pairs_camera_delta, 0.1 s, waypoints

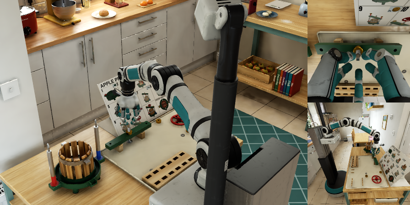R -122 85 1980, 0 86 52, 99 8 -12, 31, tips 0 -24 146, 23 -7 147, 14 19 146, -14 19 146, -23 -7 147. Base. Camera 1251, 0 -85 -52

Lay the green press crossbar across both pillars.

position x=+0 y=+34 z=+21 thumb thumb_x=+0 thumb_y=+0 thumb_z=+0 index index_x=+0 index_y=+0 index_z=+0 middle middle_x=+0 middle_y=+0 middle_z=+0 ring ring_x=+1 ring_y=+0 ring_z=+0 little little_x=+1 little_y=-1 little_z=+0 | base forward=+0 left=+0 turn_left=+0.0
